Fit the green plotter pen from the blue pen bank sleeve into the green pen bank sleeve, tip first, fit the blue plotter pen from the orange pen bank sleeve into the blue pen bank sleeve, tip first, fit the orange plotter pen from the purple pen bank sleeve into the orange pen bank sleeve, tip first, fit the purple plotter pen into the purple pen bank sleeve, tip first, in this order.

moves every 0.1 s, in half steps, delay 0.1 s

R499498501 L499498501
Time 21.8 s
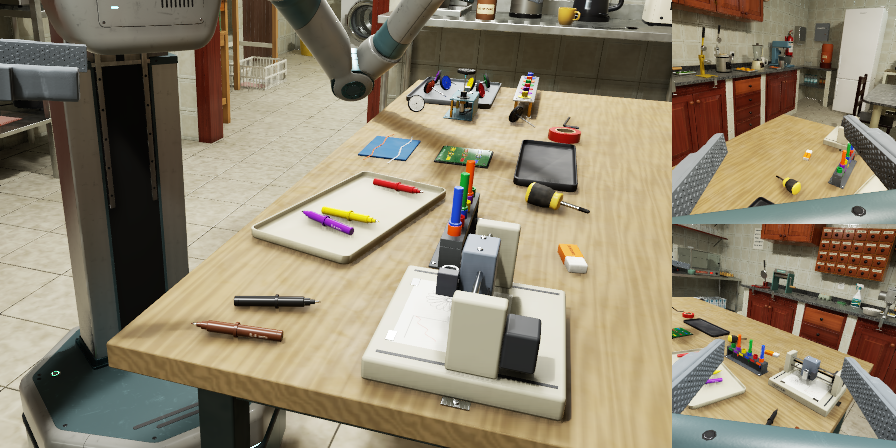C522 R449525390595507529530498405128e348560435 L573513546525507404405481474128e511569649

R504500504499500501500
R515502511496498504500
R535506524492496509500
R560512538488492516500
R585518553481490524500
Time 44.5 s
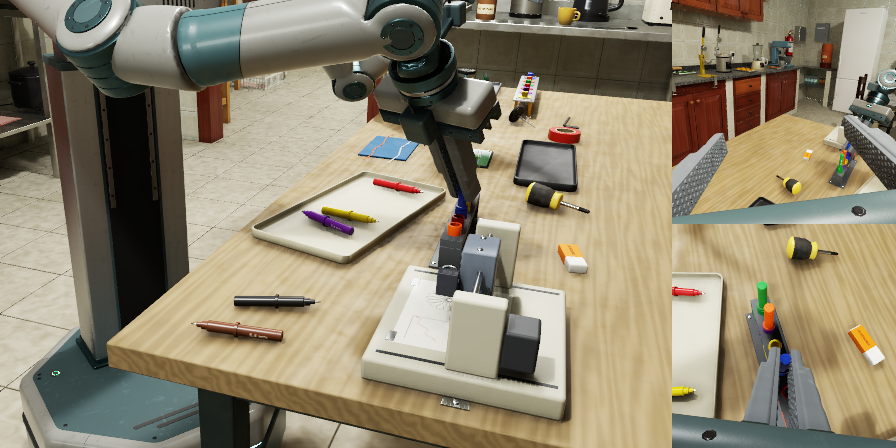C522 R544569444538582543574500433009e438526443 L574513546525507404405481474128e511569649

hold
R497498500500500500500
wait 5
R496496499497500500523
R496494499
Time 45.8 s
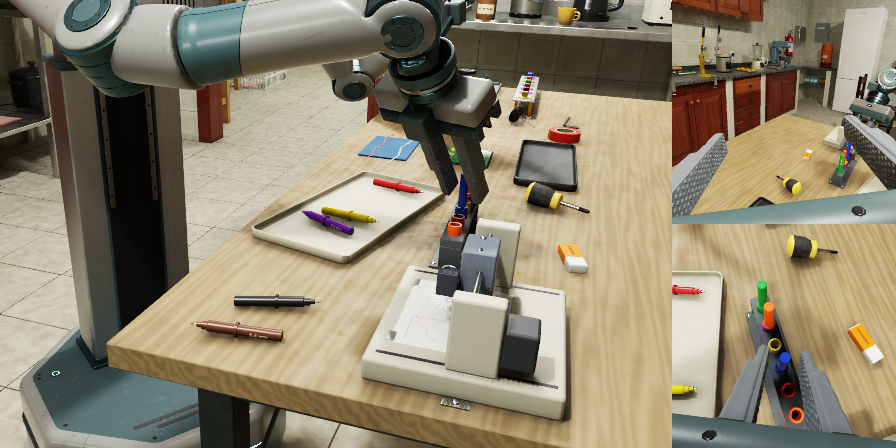C522 R544569444538583542574500433032e438526443 L574513546525507404405481474128e511569649

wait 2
R496486502
R497472503
R499448507
R501432517
R507432536
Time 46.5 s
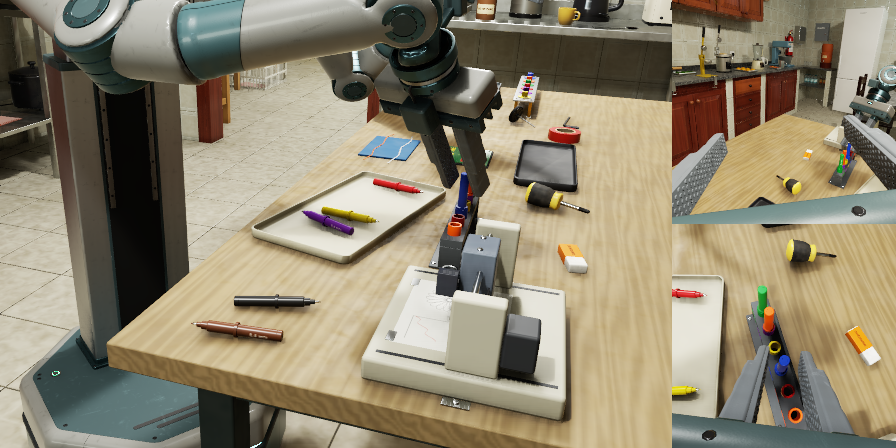C522 R544566444538583542574500433032e438525443 L574513546525507404405481474128e511569649

R512446555
R517466567499498501500
R517484564
R512500549
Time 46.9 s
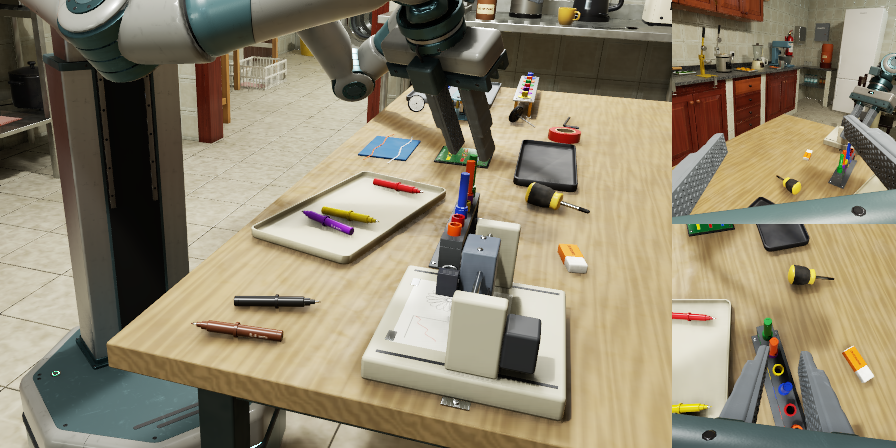C522 R546557451538583542574499433032e440522443 L574513546525507404405481474128e511569649

R506516529
R501534517
R499550507
R497556503
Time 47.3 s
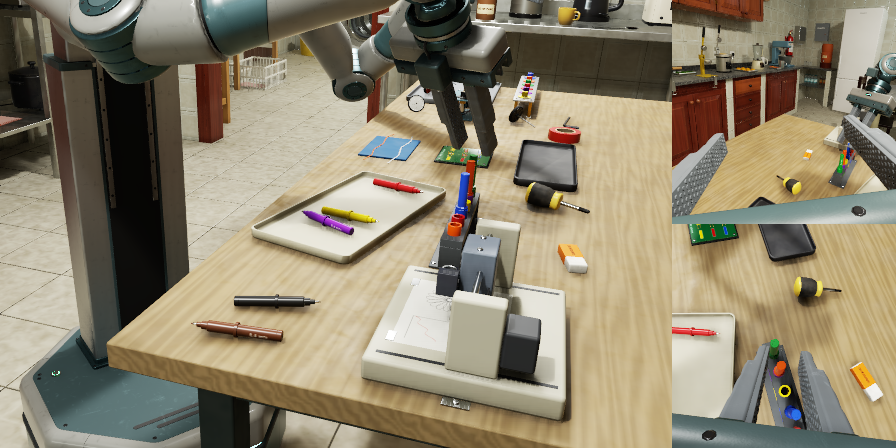C522 R548559458537583541575500434032e441523445 L574513546525507404405481474128e511569649

R497552500
R497538500
R497522500
hold
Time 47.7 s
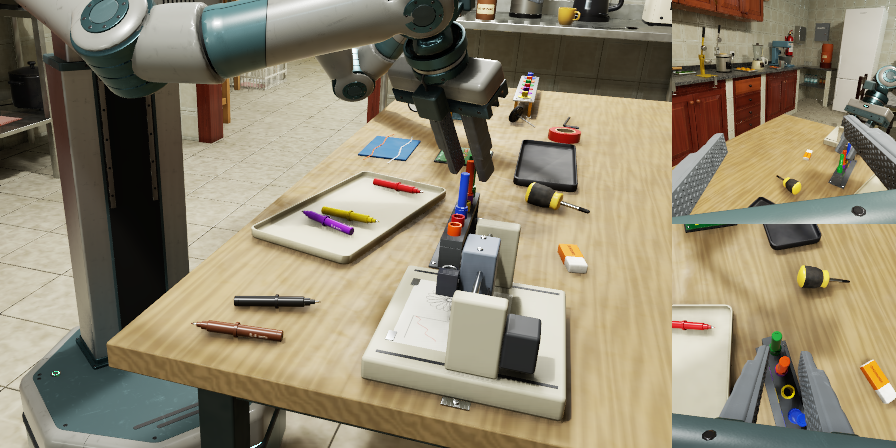C522 R548567458537583542575500434032e441527446 L574513546525507404405481474128e511569649

hold
hold
hold
R497498500500500500468
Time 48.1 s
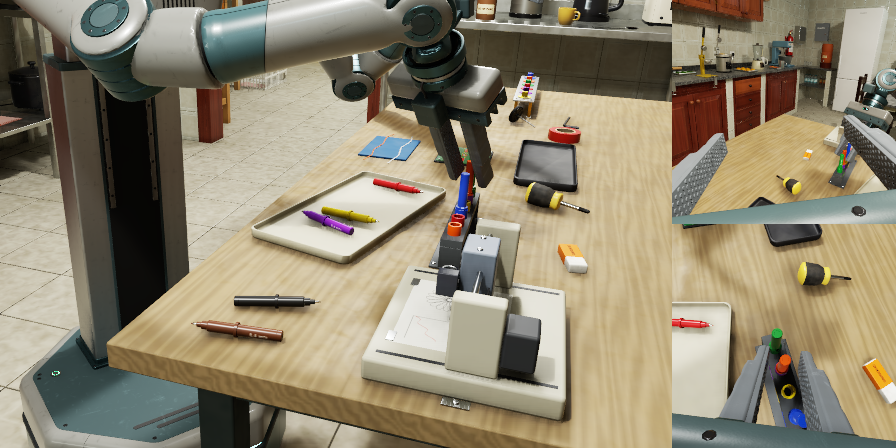C522 R548569458537583542575500434032e441528446 L574513546525507404405481474128e511569649

hold
hold
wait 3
R497482500
R497464500
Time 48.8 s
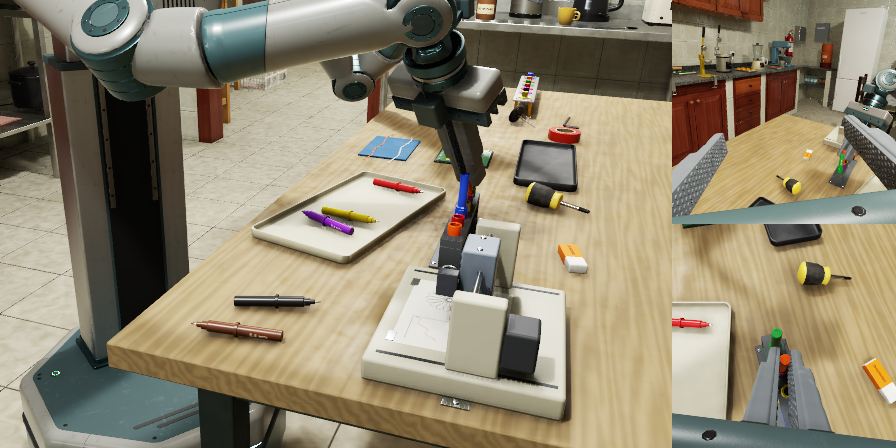C522 R548569458537583542575500434010e441528447 L574513546525507404405481474128e511569649

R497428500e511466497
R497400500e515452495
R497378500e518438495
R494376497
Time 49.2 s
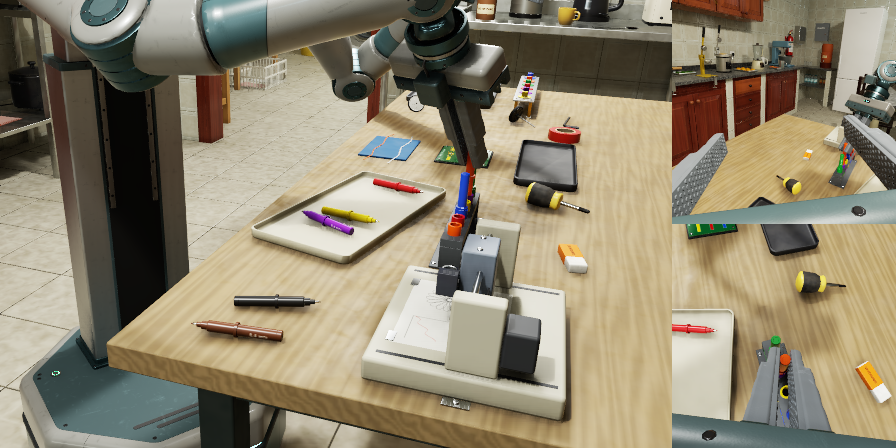C522 R548560458537583542575500434010e442524446 L574513546525507404405481474128e511569649

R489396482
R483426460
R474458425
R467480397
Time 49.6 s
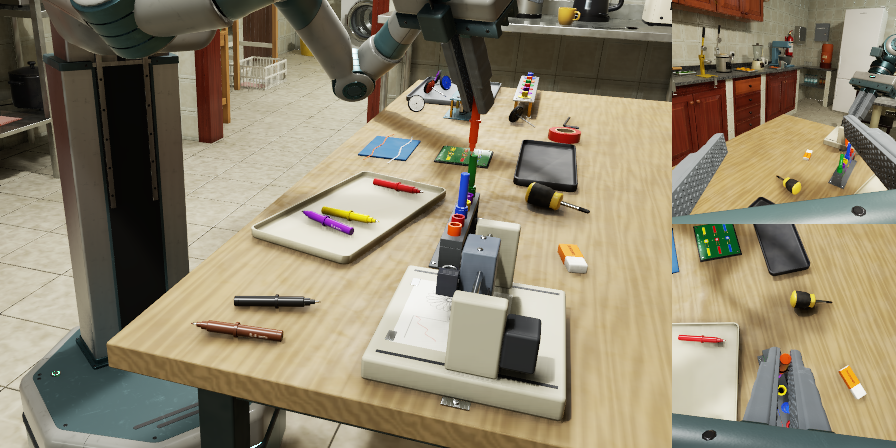C522 R547544455537583541575500434010e443514444 L574513546525507404405481474128e511569649

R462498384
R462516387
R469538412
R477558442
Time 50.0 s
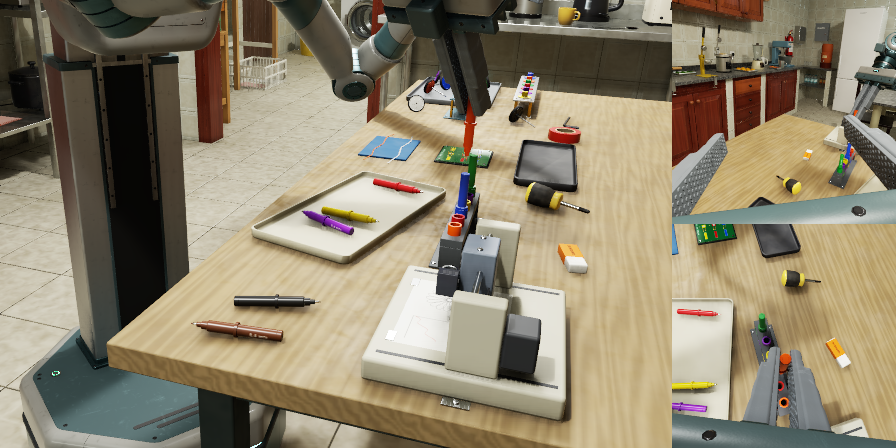C522 R542542439537583542575500434010e440509440 L574513546525507404405481474128e511569649

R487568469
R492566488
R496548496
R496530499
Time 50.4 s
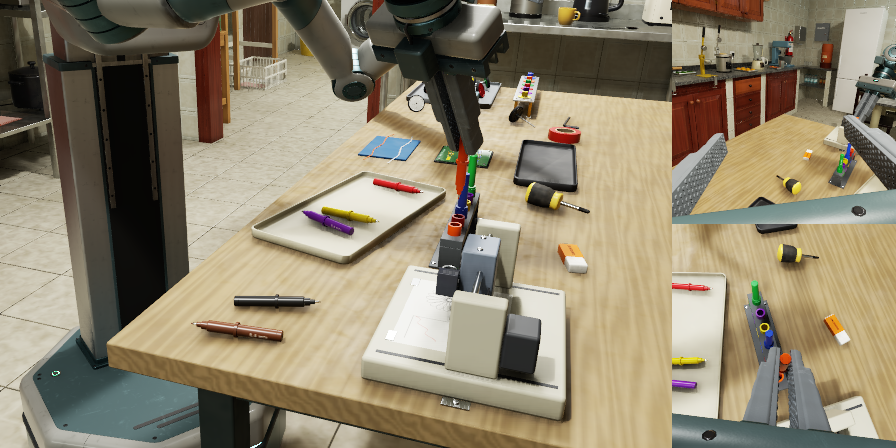C522 R540552431537583542575500434010e439511439 L574513546525507404405481474128e511569649

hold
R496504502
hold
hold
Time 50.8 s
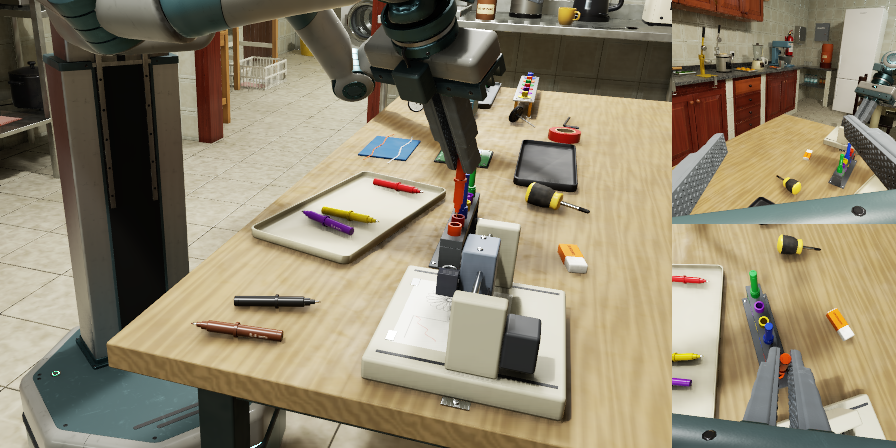C522 R540556431537583542575500434010e438513439 L574513546525507404405481474128e511569649

hold
R496506502
R494514500
R494522500
R496526499500502500500
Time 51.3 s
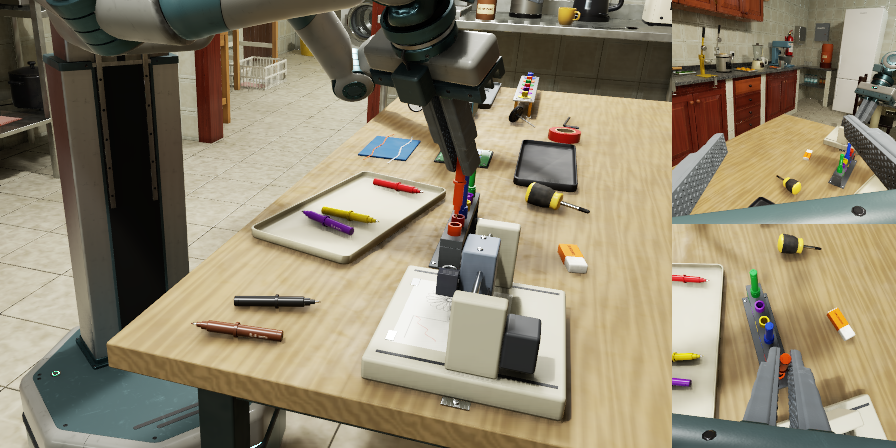C522 R539557431537583542575500434010e438514439 L574513546525507404405481474128e511569649

R497524500
R497522500
R497516503
R497510503
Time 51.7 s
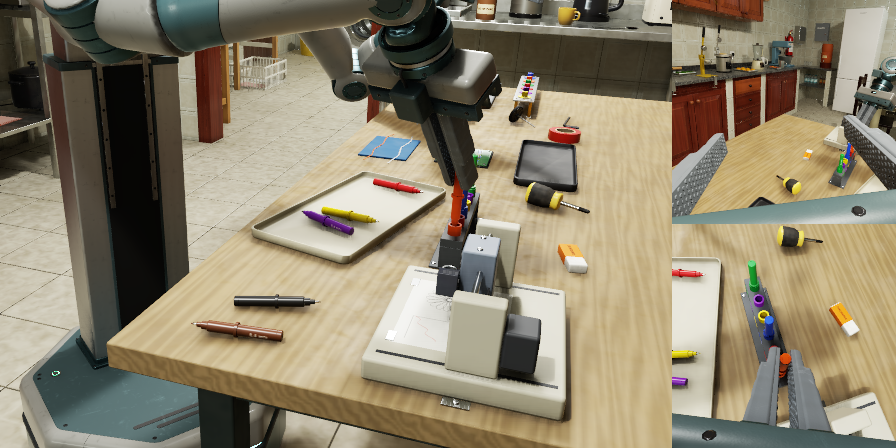C522 R539561431537583541574500433010e438516439 L574513546525507404405481474128e511569649

R496504502
hold
hold
hold
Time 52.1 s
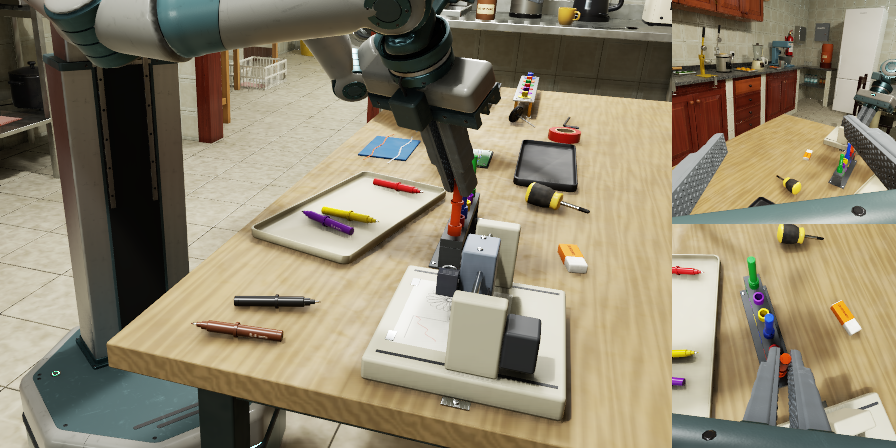C522 R539563431537583541574500433010e438517439 L574513546525507404405481474128e511569649

R497508500
R499516501
R496526502
R496530502
R496526502
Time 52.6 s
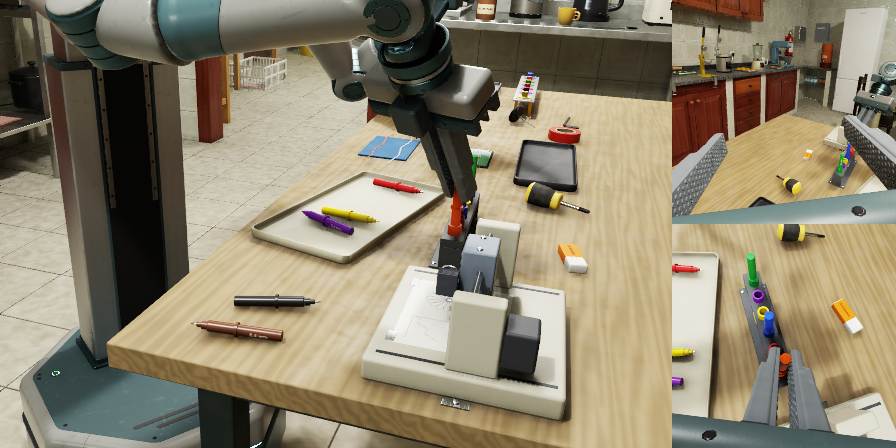C522 R539565431537583541574500433010e438518440 L574513546525507404405481474128e511569649

R496520502
hold
R496504502
hold
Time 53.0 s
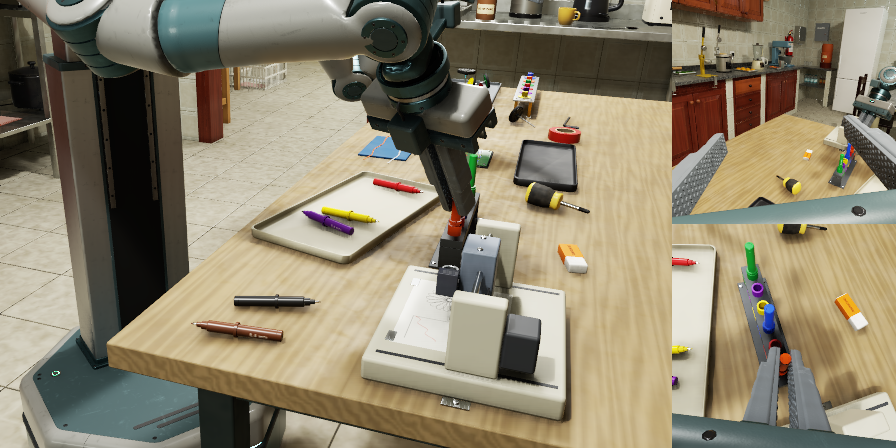C522 R539569431537583541574500433010e438520440 L574513546525507404405481474128e511569649

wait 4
R496500502
R496502502
R496504502
R496504502
R496506502
R497498500
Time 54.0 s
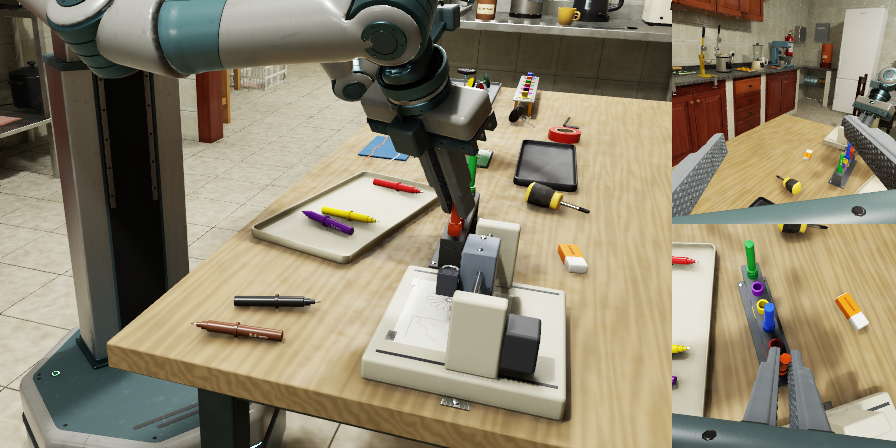C522 R539570431537583541574500433010e438520440 L574513546525507404405481474128e511569649

hold
hold
hold
R496498502
hold
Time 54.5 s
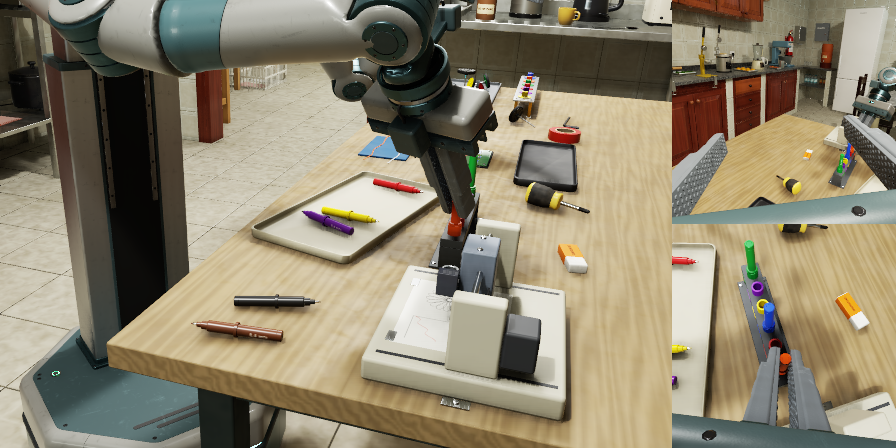C522 R539570431537583541574500433010e438520441 L574513546525507404405481474128e511569649

R496496502500500500522
hold
R496494502
hold
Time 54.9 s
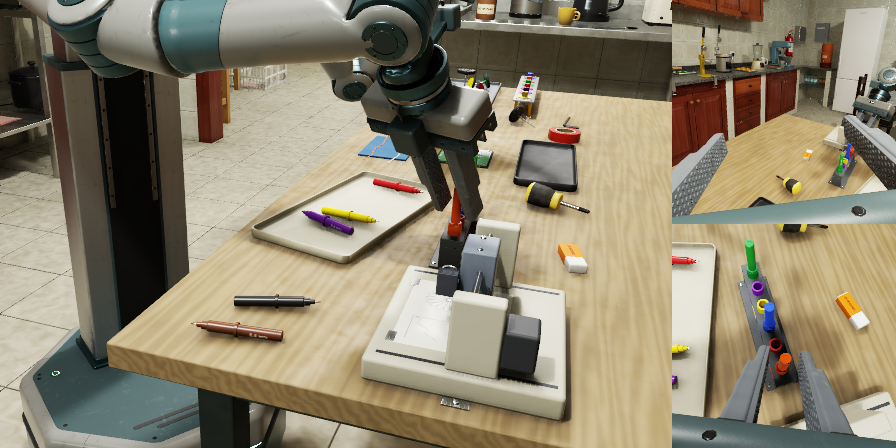C522 R539570431537583541574500433032e438520440 L574513546525507404405481474128e511569649

hold
R497496500
hold
hold
hold
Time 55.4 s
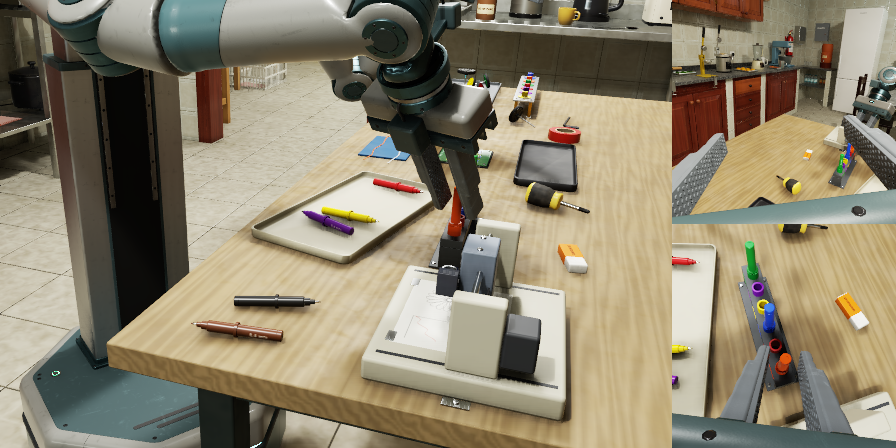C522 R539569431537583541574500433032e438519441 L574513546525507404405481474128e511569649

hold
R496484502
R496468502
R493442502501502501500
R490426505502506504500
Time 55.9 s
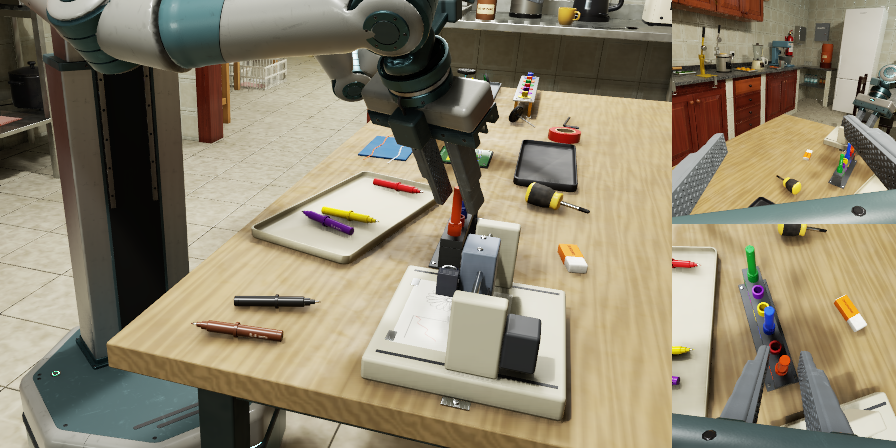C522 R539567431537583541574500433032e438519440 L574513546525507404405481474128e511569649

R483430509503512514500
R475448515505522524500
R464480522509532535500
R455506526508542542500
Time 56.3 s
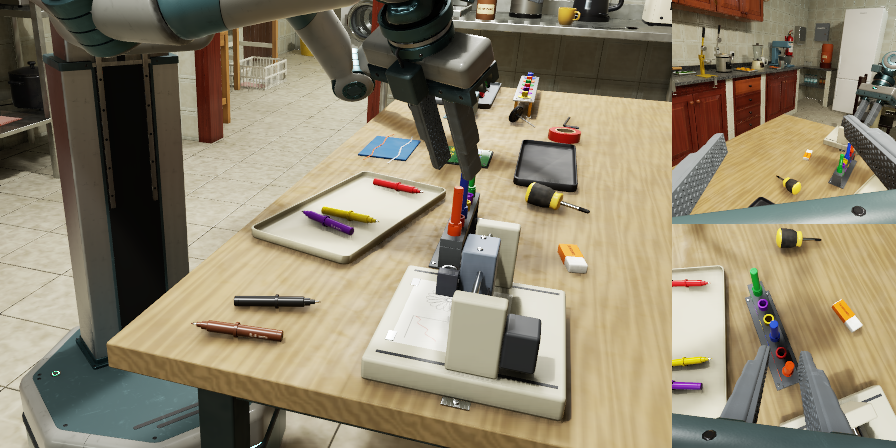C522 R537557432533585540569507428032e437514438 L574513546525507404405481474128e511569649

R448520528508548548500
R445526528507552549500
R445528528504552549500
R443530530502554551500
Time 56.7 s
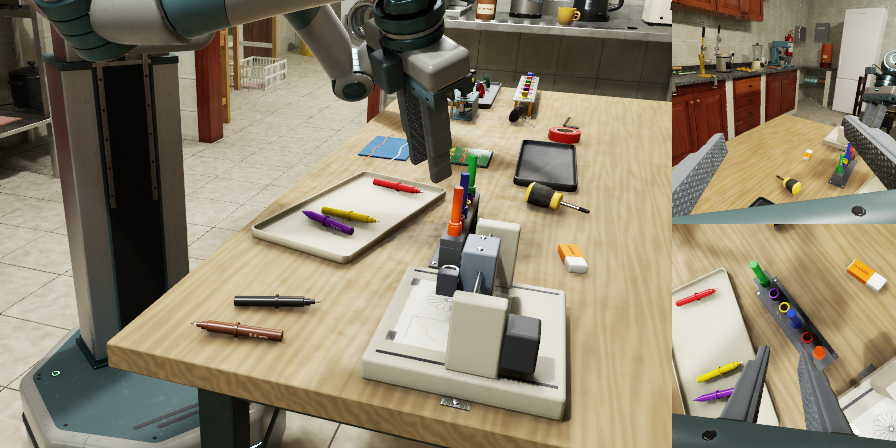C522 R530560437521590537543525414032e436515438 L574513546525507404405481474128e511569649

R443528530499554548500
R443526530497556548500
R445526528494556548500e499498501
R445526528492556547500e501484496
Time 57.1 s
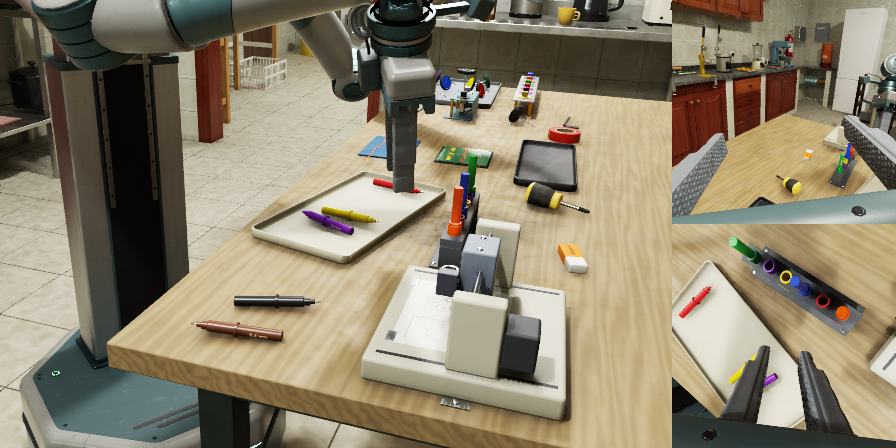C522 R521565441507594533508532406032e435518438 L574513546525507404405481474128e511569649

R445526528489556547500e498472493
R443526530487558545500e497468489
R443528530485558543500e501462490
R445528528484558542500e505462494
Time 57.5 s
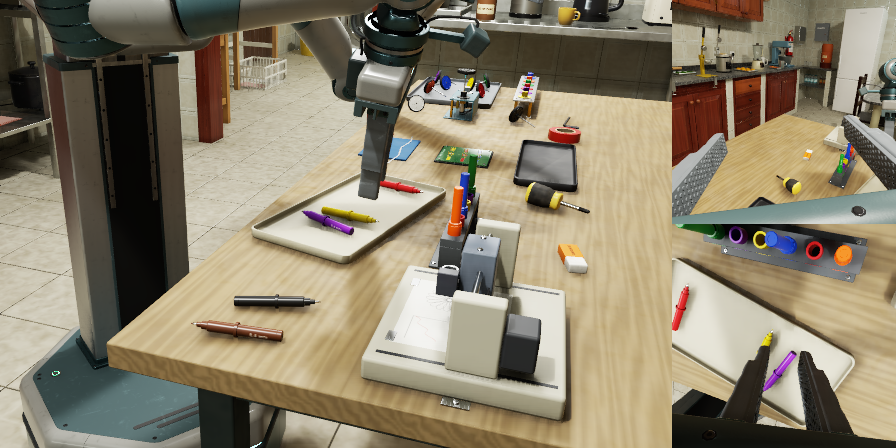C522 R513569446492596527471524407032e434515436 L574513546525507404405481474128e511569649

R449532526483552539500
R456532522483546533500e509484505
R465528517486534525500e510490507
R474518511489524517500e509490505
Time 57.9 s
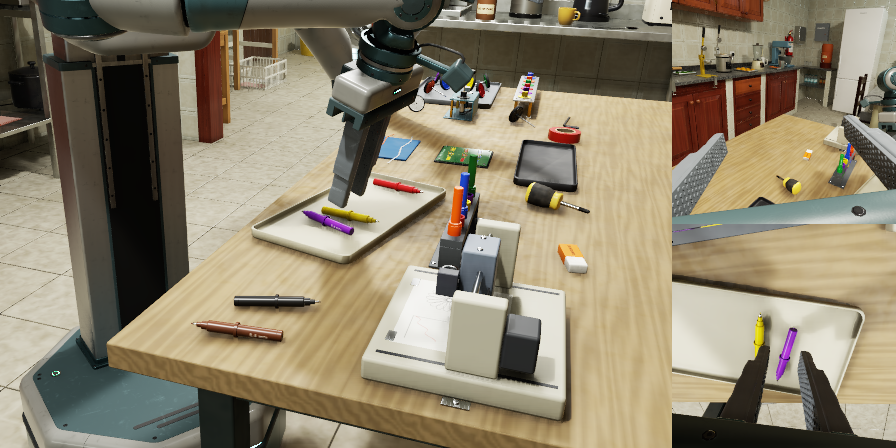C522 R506575450479595523442507419032e434511435 L574513546525507404405481474128e511569649

R483510506e507490504
Re503494503
R496500502499502501500
hold
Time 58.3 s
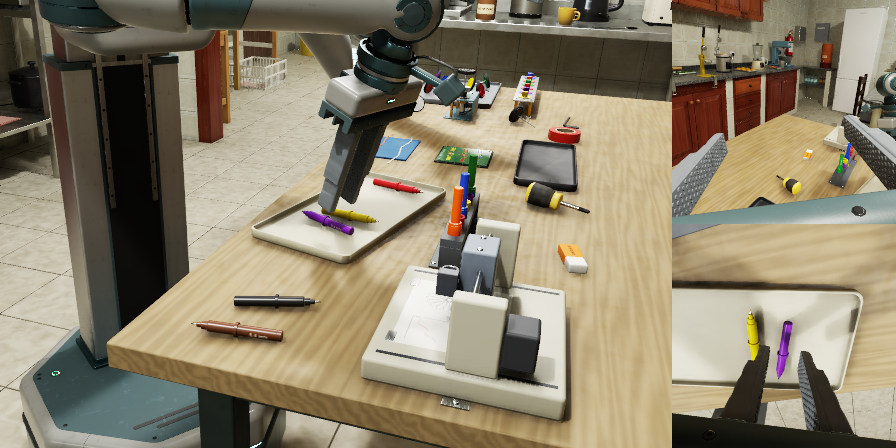C522 R503577451475595521436500423032e435509435 L574513546525507404405481474128e511569649

hold
hold
R497502500500500500494
R499508499
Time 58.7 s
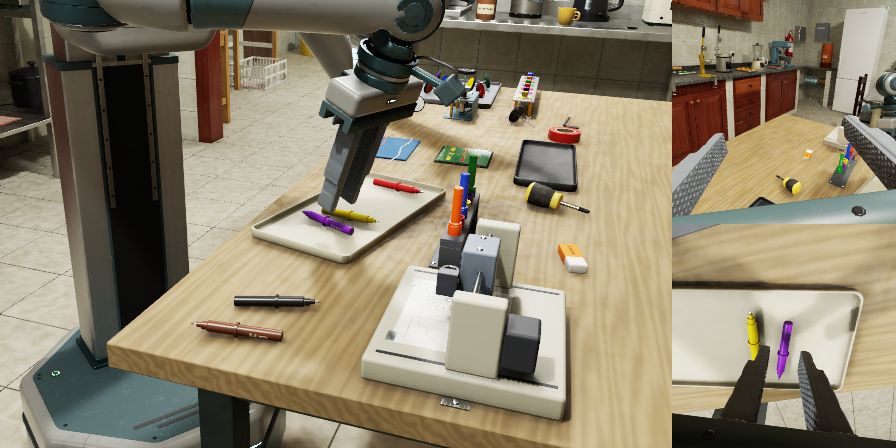C522 R504577451475595521436500423031e435509435 L574513546525507404405481474128e511569649

R500518500
R500526500
R499532501
R497534500
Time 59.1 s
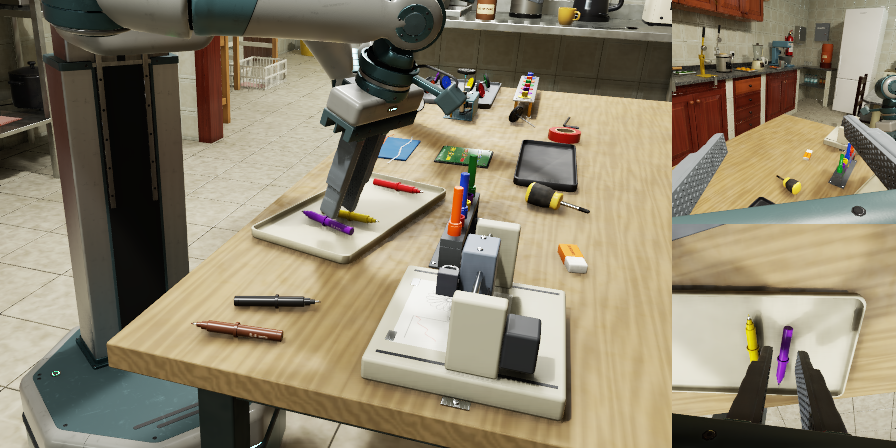C522 R504580451475594521436500423026e436510436 L574513546525507404405481474128e511569649

R497528500
R497520500
R497510500
R497504500
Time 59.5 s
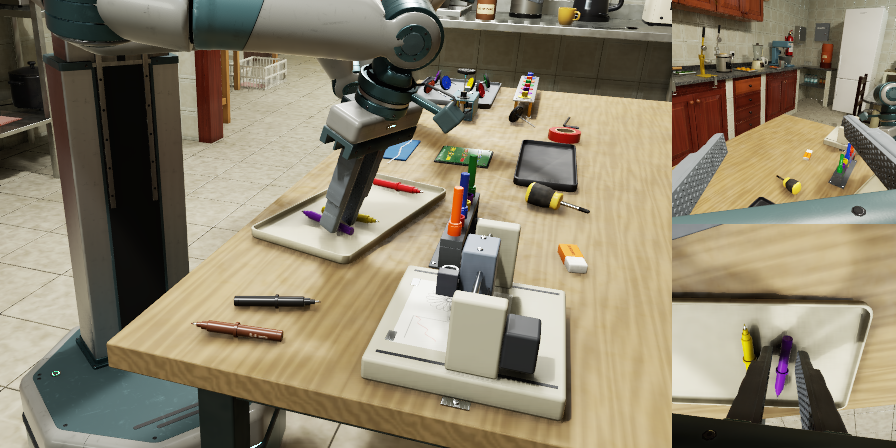C522 R504584451475594521436500423026e436513437 L574513546525507404405481474128e511569649

hold
hold
R497498500501500499474
hold
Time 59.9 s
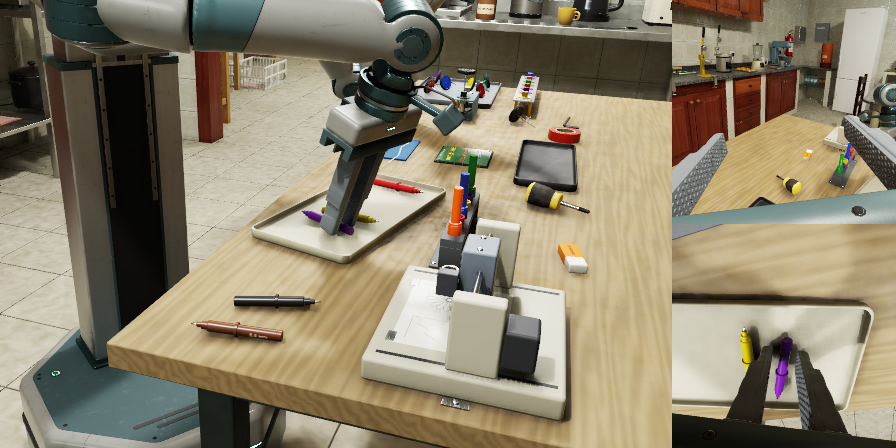C522 R504585451475594521436500423023e436513437 L574513546525507404405481474128e511569649

hold
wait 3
R497486500
R497472500
R497452500499500499500
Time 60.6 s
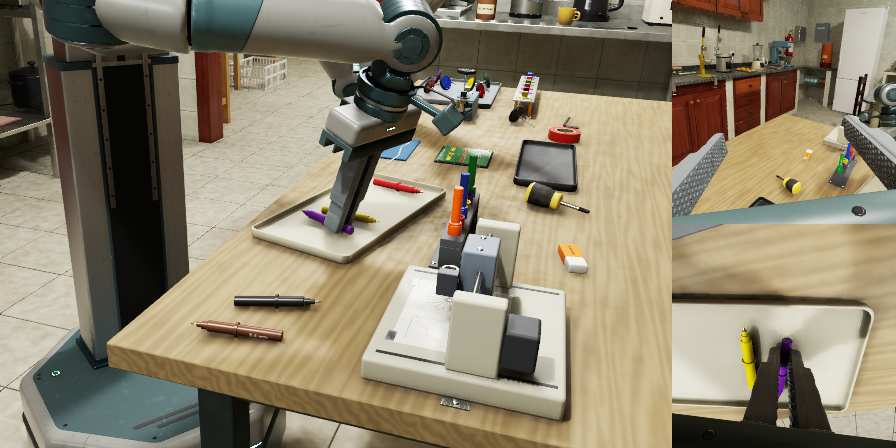C522 R504585451475594521436501423010e435513437 L574513546525507404405481474128e511569649

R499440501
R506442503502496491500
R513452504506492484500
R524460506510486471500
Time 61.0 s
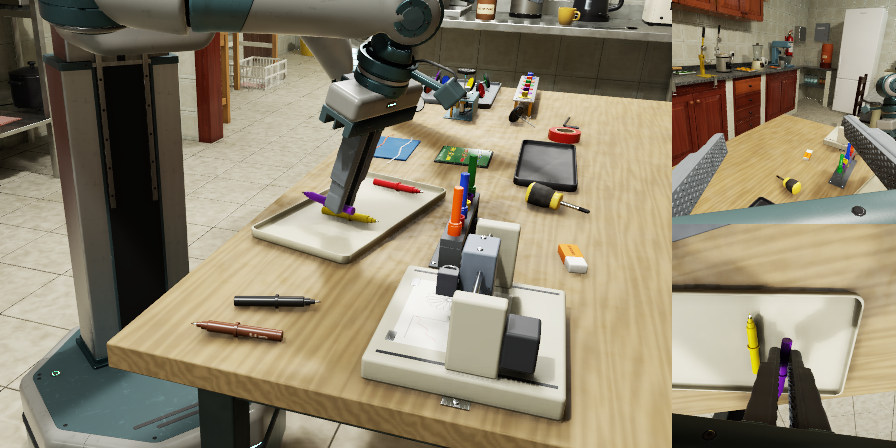C522 R504577451476595521436501423010e435509435 L574513546525507404405481474128e511569649

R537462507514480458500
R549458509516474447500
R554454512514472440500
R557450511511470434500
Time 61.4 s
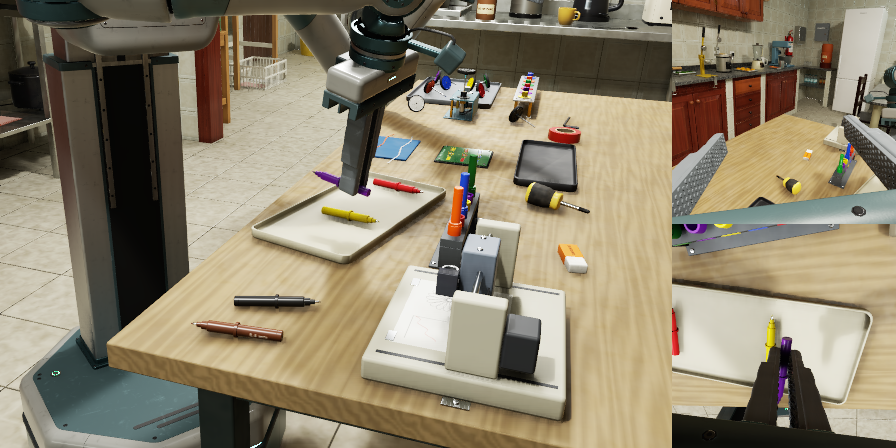C522 R510571452492597525446517418010e429508431 L574513546525507403405480474128e511569649

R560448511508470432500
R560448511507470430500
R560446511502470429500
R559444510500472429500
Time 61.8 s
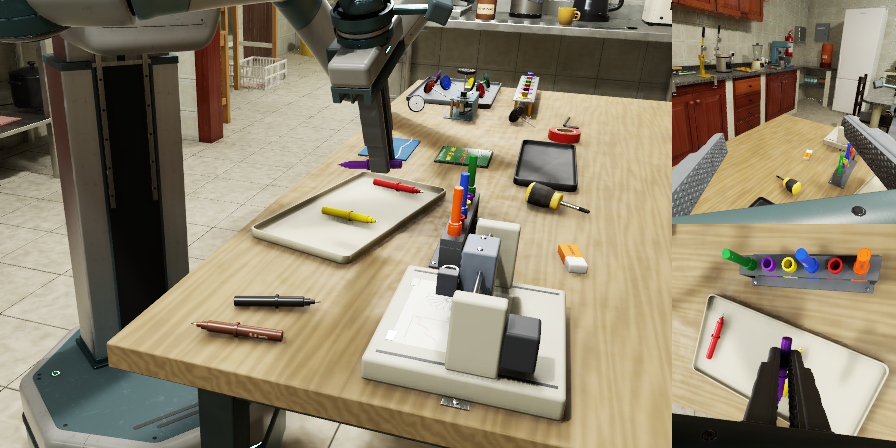C522 R519563454522593531470536412010e420511425 L574513546525507403405481474128e511569649

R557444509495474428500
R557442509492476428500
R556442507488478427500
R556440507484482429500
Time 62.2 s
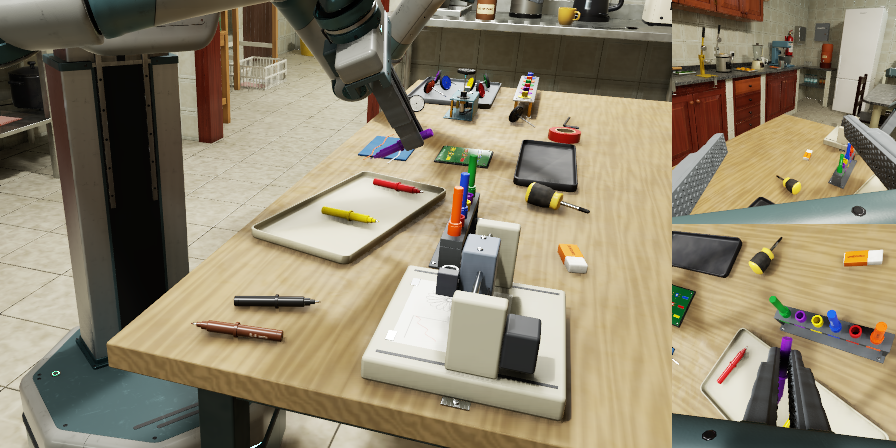C522 R530554455554577535503540408010e410520423 L574513546525507403405481474128e511569649

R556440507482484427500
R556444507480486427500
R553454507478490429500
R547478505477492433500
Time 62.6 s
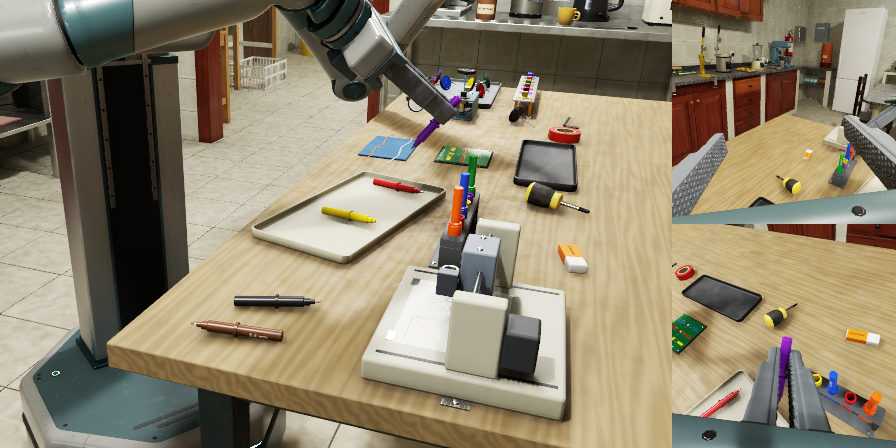C522 R540545456576555534524524406010e406530424 L574513546525507403405481474128e511569649

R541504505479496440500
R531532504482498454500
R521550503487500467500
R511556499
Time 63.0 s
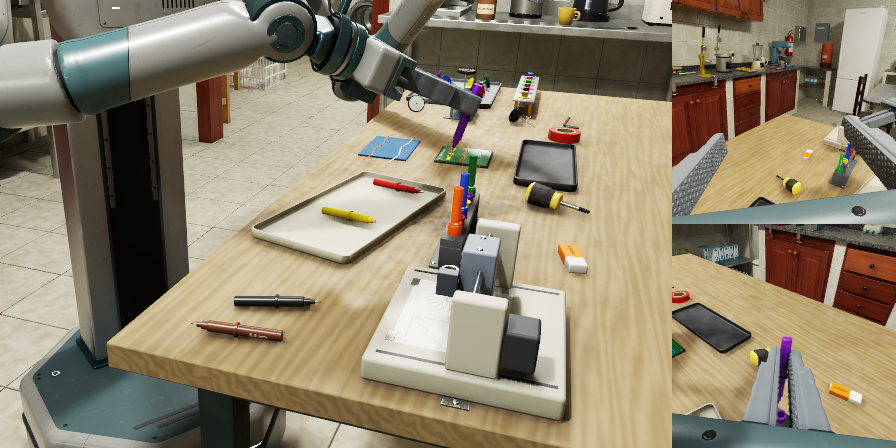C522 R546545457588535532531506405010e404540427 L574513546525507404405481474128e511569649

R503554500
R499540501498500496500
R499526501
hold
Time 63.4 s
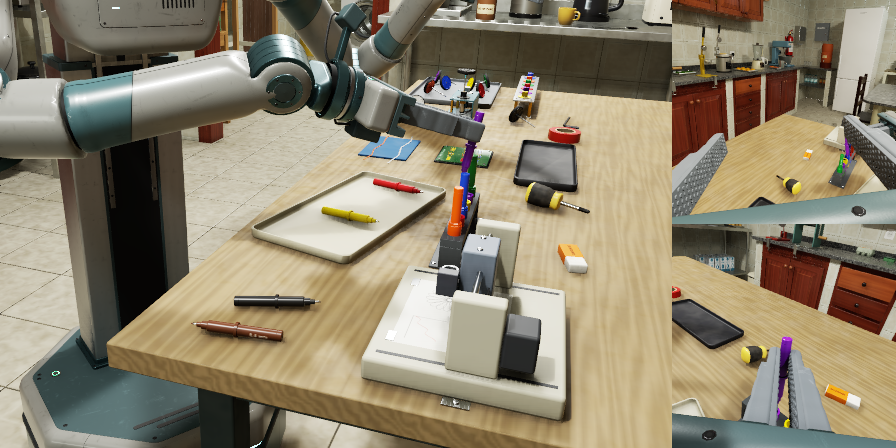C522 R548553457591529530531500405010e402547431 L574513546525507404405481474128e511569649

hold
hold
hold
R496496502501500496500
R496494502504498490500
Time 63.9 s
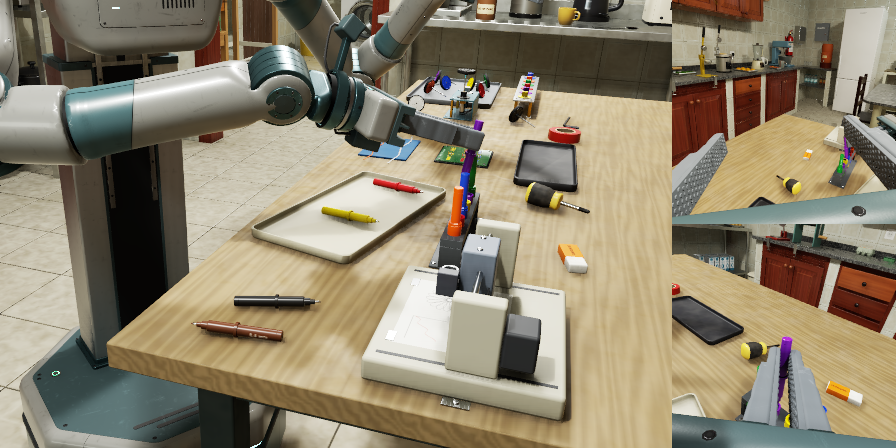C522 R548555457591528530532500405010e402548432 L574513546525507404405481474128e511569649

R496496502506498481500
R496498502509496476500
R496502502509498476500
R497504500506498478500
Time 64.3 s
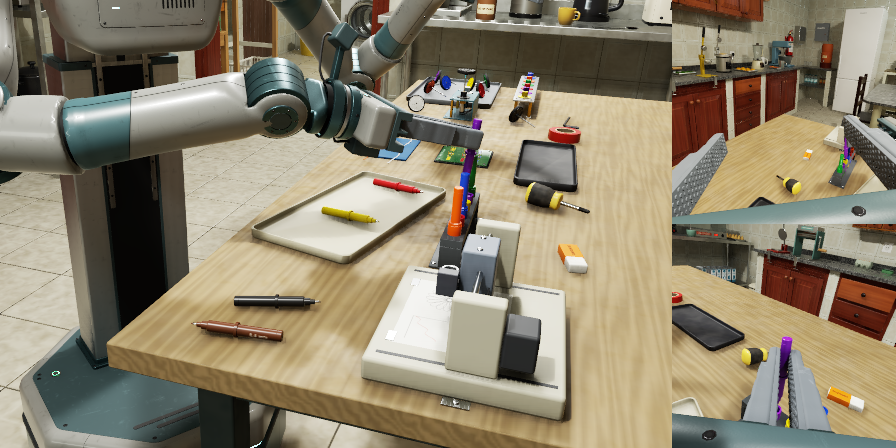C522 R548555457592521532533500406010e401552434 L574513546525507404405481474128e511569649

R497502500
hold
hold
R497498500501500499500
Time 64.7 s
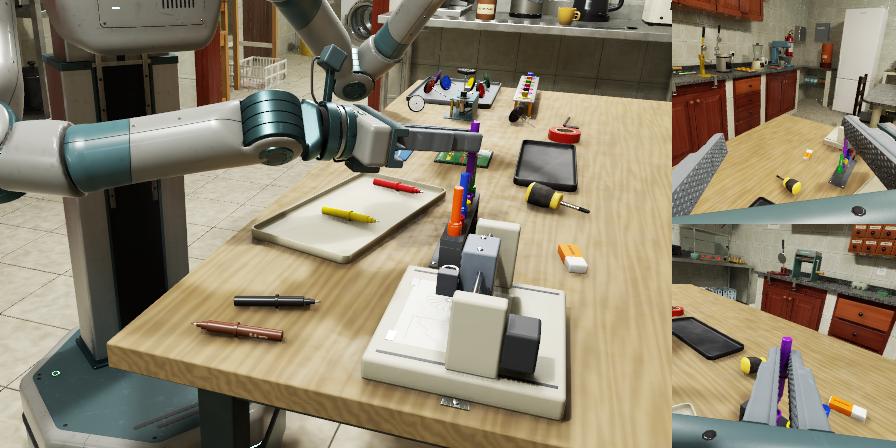C522 R548556457594512533534499406010e400559438 L574513546525507404405481474128e511569649

hold
hold
hold
hold
